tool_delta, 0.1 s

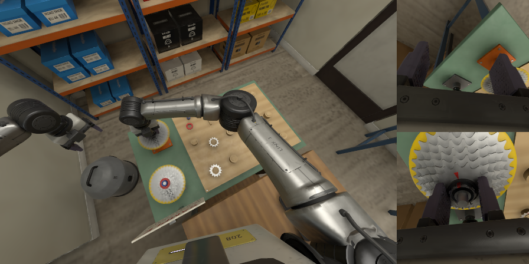R -210 545 214, 0 100 0, 91 0 42, 40. L -430 485 166, 0 100 0, 56 0 83, 85. Base. Camera 687, 0 93 36, 100 0 0

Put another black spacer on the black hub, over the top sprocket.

R500500500500500500512
